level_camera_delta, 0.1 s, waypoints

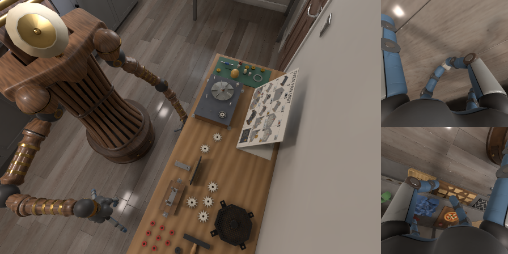R -476 1200 28, 0 100 0, 70 0 72, 44, tips 0 -32 179, 146 0 157, 0 32 179, -146 0 157. L -61 1923 790, 0 100 0, 15 0 99, 11, tips 0 17 175, 135 0 167, 0 -14 174, -134 0 167. Base. Camera 1938, -2 91 41, 100 2 0

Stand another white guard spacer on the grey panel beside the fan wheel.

R501499500500500500499t500501500i500500500m500499500r500500500 L500499501500502500524t500510506i511500491m500486507r488500489 B501500500
